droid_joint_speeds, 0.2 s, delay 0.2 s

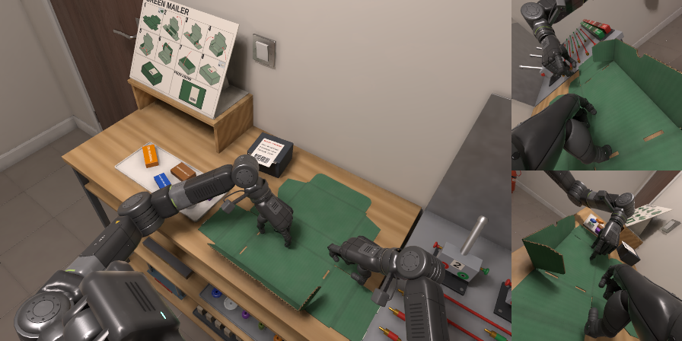R joints 107 39 -83 69 127 -71 -58, 619 -146 866, 2 18 -98, 11 98 18, 25, tips 16 19 106, 16 75 108, 6 43 74, -10 41 66, -22 39 60. L joints 91 24 -57 75 93 -83 -39, 599 59 837, 1 0 -100, -8 100 0, 43, tips 16 -8 124, 14 -88 125, 6 -44 73, -10 -41 65, -21 -39 59. Torso joints 125. Base. Camera 142 -248 1686, 53 44 -73, 63 -77 0

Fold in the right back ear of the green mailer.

[-0.02, -0.03, -0.01, -0.08, 0.01, -0.01, -0.06, 0.74, 0.000, 0.000, 0.000, 0.000, 0.000, 0.000, 0.000, 0.000, 0.000, 0.000, 0.000, 0.000, 0.000, 0.000, 0.000, -0.02, 0.00, 0.00, 0.00, 0.00, 0.01, -0.01, 0.50, 0.000, 0.000, 0.000, 0.000, 0.000, 0.000, 0.000, 0.000, 0.000, 0.000, 0.000, 0.000, 0.000, 0.000, 0.000, 0.006, 0.000, 0.000, 0.00]
